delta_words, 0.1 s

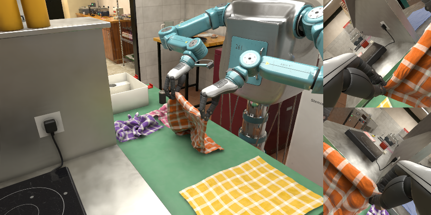R 33 395 915, -19 97 -15, -76 -24 -61, 0, tips 12 39 125, 20 47 125, 4 49 125. L 137 395 741, -22 97 -9, 89 24 38, 0, tips 15 -42 125, 23 -52 126, 4 -49 125. Base. Camera 601, -1 44 90, 100 3 0

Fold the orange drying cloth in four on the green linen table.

R left 19 down 20 near 11 tipnear 1 ccw 1 tipleft 2 open 1t505524491i500485494m501493496 L left 19 down 20 near 12 tipnear 1 cw 1 tipleft 2t502479492i497514494m501504498
